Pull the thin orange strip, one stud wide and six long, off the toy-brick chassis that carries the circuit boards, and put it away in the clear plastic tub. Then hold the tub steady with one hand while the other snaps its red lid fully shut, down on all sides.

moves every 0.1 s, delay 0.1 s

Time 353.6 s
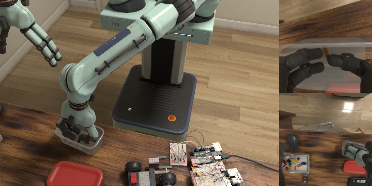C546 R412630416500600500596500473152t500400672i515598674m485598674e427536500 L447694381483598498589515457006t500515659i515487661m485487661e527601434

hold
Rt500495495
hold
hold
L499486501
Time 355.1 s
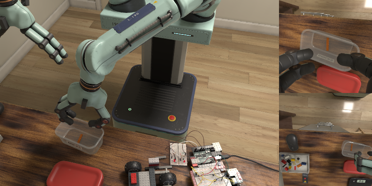C546 R412630416500600500596500473152t500381656i515619660m485619660e427536500 L454672381468595497595532494052t500538663i515463665m485464664e549579430

R501502497t500502502i500498501m500498501 L515494500507483508500t500511511i500493510m500493510
R503510482498500501500t500506505i500494503m500494503 L515495500508484508500t500511506i500492505m500493505
R505519465496500501500t500509508i500490505m500490505 L515496499508484507500t500512502i500489502m500489502
R505524456495500501500t500501501i500501499m500501499 L515498499508484508500t500511500i500486502m500486502
R505524455494500502500t500502502i500499501m500499501 L514499500508484508500
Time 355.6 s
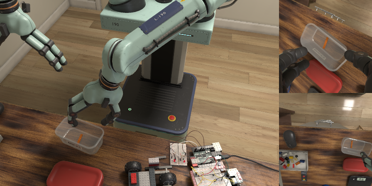C546 R413634409499600497596500473152t500385660i515613663m485613663e427540495 L461669381457590497587542525081t500554677i515450677m485451677e562576428

R506524456494500502500i500498502m500498502 L514499500509484508500
R506524455494500502500t500504504i500496503m500496503 L514500500509485508500
R505525454494500502500t500505504 L514502499510485507500
R506525454493499502500i500497501m500497501 L513502500511486507500
R509525455493499501500t500502501i500496503m500496503 L512503500511486508500
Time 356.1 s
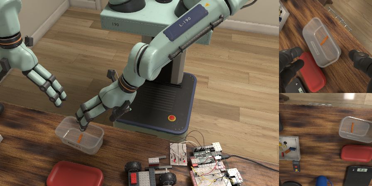C546 R416647385497599489596500473152t500389664i515610665m485610665e430555478 L468669381445584497569547555099t500562676i515440678m485440678e575575427

R511525456493500501500t500503502i500494504m500494504 L513504500510486508500
R515524459494500502500t500499500i500499501m500499501 L513505500510486508500
R518522464494500502500t500503502i500497501m500497501 L512504500511486508500
R521521470494500502500t500500501i500501499m500501499 L512505500512486508500
R524520474495500501500t500501500 L512506500512487508500
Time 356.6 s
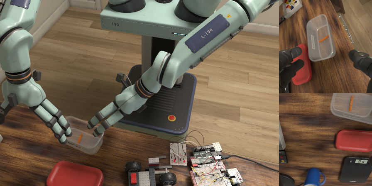C546 R424661361494597479596500473152t500392666i515605668m485605668e439575462 L475671381434575496541541581099t500562676i515440678m485440678e590579426

R528518479495500501500 L510507500513488508500
R531517484496500501500 L510507500513488508500
R536516488496500501500t500499500 L509507500513488508500
R539516491496500501500 L509507500513488508500
R542516491497499501500 L509508500514488508500
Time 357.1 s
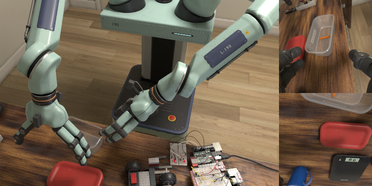C546 R438669352492596473596500473152t500392666i515606668m485606668e446580457 L480674381425566496518526595099t500562676i515440678m485440678e599586425

R539516492497499501500 L509507500512489508500
R525510495 L506504500507493505500
L502501501503498502500
R500499500
R499500500
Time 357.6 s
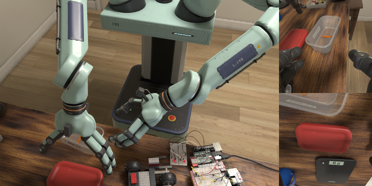C546 R453675349491595469596500474152t500392666i515606668m485606668e455582455 L483676381419559496502509600099t500562676i515440678m485440678e606594425

R500503499
R494516496499500497500 L500500500
R489530492498501495500
R489536490499501496500
R495532490499500498500
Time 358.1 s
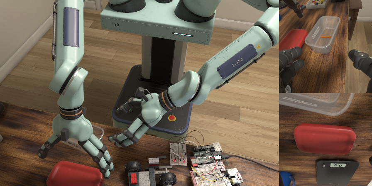C546 R450684347495595468596496473152t500392666i515607668m485607668e452592453 L483676381419559496502510600099t500562676i515440678m485440678e606594425

R499523492
R499515495
R499508497 L500500500
hold
hold
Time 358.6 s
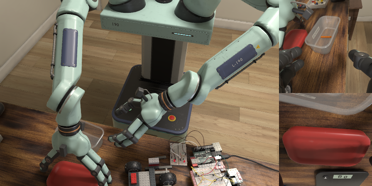C546 R450693344496594467596495473152t500392666i515607668m485607668e453601451 L483676381419559496502510600099t500562676i515440678m485440678e606594425

Rt500504502i500499501m500499501
Rt500507505i500495504m500495504
Rt500510507i500492506m500492506
Rt500511507i500489507m500489507
Rt500512506i500488507m500488507
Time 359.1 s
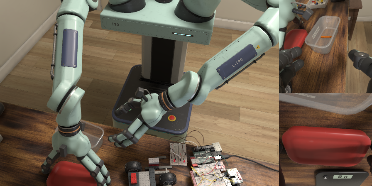C546 R450693344496594467596495473152t500401673i515600673m485600673e453601451 L483676381419559496502510600099t500562676i515440678m485440678e606594425

Rt500512504i500488506m500488506
Rt500500499i500501500m500489504
Ri500498501m500500499
Rt500503502i500495502m500499501
Rt500509505i500492503m500498501
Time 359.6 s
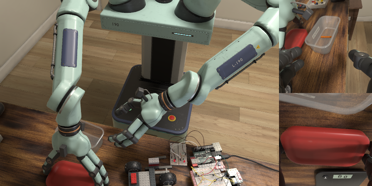C546 R450693344496594467596494473152t500403673i515596675m485594675e452601451 L483676381419559496502510600099t500562676i515440678m485440678e606594425

Ri500494502m500496502
Rt500511505i500492503m500493503
hold
hold
R500488502t500516506i500488505m500489504
R500475503500501500500t500524508i500481507m500483506
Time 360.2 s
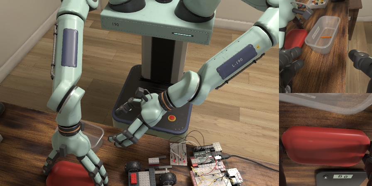C546 R450693344496594467596495473152t500404675i515595675m485594676e452599452 L483676381419559496502510600099t500562676i515440678m485440678e606594425

R499461506500503500500t500524508m500482506
R499457511501503501500i500480507
R498458516501504501500t500524508
R496464522501504501500
R492474530501504501500
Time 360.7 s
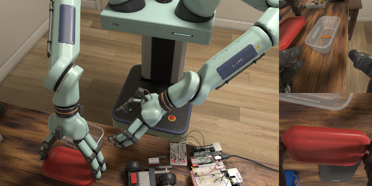C546 R449673350493594468595496468152t500405675i515594676m485593676e451577457 L483676381419559496502510600099t500562676i515440678m485440678e606595425

R490483537501504501500
R490491543502504502500
R493495545502504502500
R501498544501504501500
R508499540501504501500
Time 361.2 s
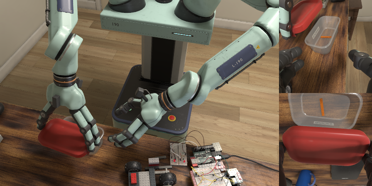C546 R445666370488594469592499461152t500405675i515594676m485593676e448555470 L483676381419559496502510600099t500562676i515440678m485440678e606595425

R508500527
R504500511
hold
hold
L488509493
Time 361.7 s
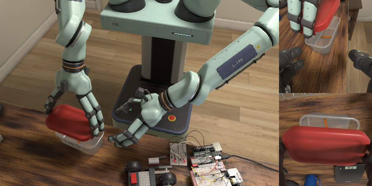C546 R447666380487594470591500458152t500405675i515594676m485593676e450550473 L483676381419559496502510600099t500562676i515440678m485440678e606594425

L476518486
L468524488
L467524493
L470521497499500500500
L474519498
